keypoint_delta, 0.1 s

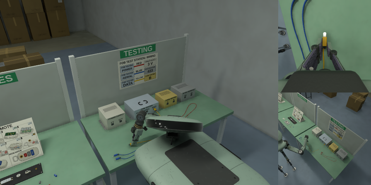R -69 1130 1178, -28 95 -12, -41 0 91, 12. Base. Camera 1966, -1 50 87, 100 2 0

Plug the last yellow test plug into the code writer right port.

R511474505496501521506500499 B500500500
